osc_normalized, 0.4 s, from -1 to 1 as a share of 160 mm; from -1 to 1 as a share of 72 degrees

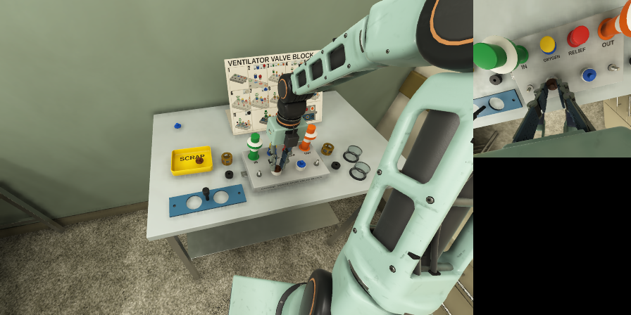R 451 64 79, -1 0 -100, 35 -94 0, 24. Base. Camera -2 145 611, 65 8 -75, 13 -99 0

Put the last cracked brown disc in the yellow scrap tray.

[-0.001, 0.004, -0.007, 0.000, 0.000, 0.000, 0.88, 0.000, 0.000, 0.000]
